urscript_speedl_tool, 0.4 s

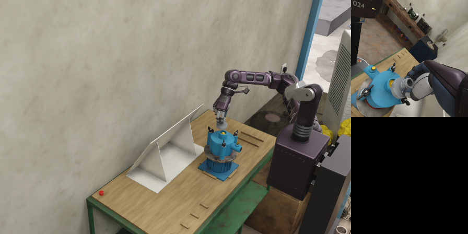R 259 953 1465, 0 100 0, -50 0 -86, 16, tips 13 25 104, 20 55 105, 4 53 105, -8 36 47, -18 35 43. Base. Camera 1238, 2 54 84, 100 -5 0

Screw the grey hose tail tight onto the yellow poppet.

speedl(in_tool([0.013, 0.017, -0.002, 0.00, 0.00, -0.09]), a=5)
rq_move(251)
set_thumb([0.000, 0.000, 0.000])
set_index([0.000, 0.000, 0.000])
set_middle([0.000, 0.000, 0.000])
set_ring([0.000, 0.000, 0.000])
set_little([0.000, 0.000, 0.000])
set_base([0.000, 0.000, 0.000])
